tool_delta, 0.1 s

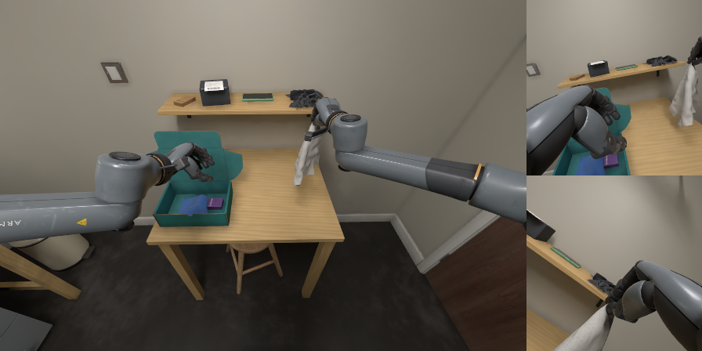R 178 309 624, -4 73 68, -3 -68 73, 0, tips 14 39 124, 24 50 125, 6 52 125, -13 48 121. L -151 348 409, 46 83 32, 18 27 -95, 31, tips 17 -23 124, 26 -70 125, 6 -71 125, -15 -71 121. Base. Head 0 42. Camera 1451, 0 67 74, 100 0 0

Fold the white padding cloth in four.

R501499495508494508500t507530486i498481491m500490495r499501500 L509503519503508492501t500500500i500500500m500500500r500500500 B500500500 E499500
